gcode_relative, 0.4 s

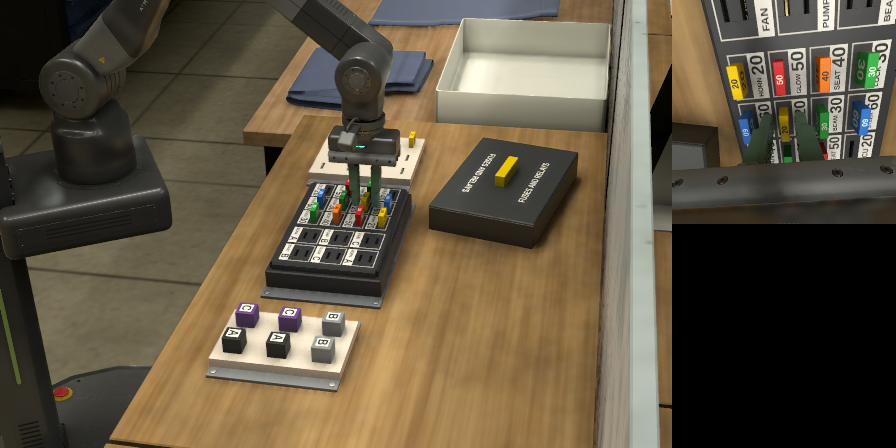R 462 -353 69, 0 0 -100, -85 52 0, 22. Base. Camera -72 -1904 963, 26 83 -50, 95 -32 -4

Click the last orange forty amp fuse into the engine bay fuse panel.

G91 G1 X13.0 Y27.1 Z28.7
